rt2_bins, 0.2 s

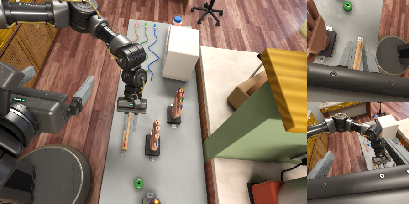R 397 -39 545, 34 86 -37, 93 -36 4, 110. L 547 7 137, -17 -63 -76, -97 25 0, 21. Camera 493 -297 863, 20 48 -85, 97 -21 11

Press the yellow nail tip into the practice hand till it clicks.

0 128 128 128 128 128 128 0 121 140 95 123 128 129 206
